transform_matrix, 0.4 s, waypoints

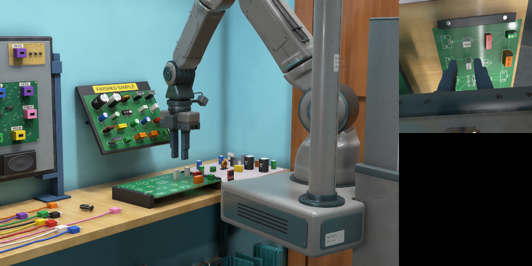R 513 109 83, -1 0 -100, -97 -25 1, 27. Base. Camera -937 1014 407, 82 -55 -15, -56 -83 0
matrix: 0.246 -0.969 -0.005 0.513 -0.969 -0.246 -0.003 0.109 0.002 0.006 -1.000 0.083; gripper: 0.027
base: 0.000 0.000 0.000

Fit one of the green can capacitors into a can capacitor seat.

matrix: 0.245 -0.969 -0.007 0.565 -0.969 -0.245 -0.003 0.014 0.001 0.007 -1.000 0.071
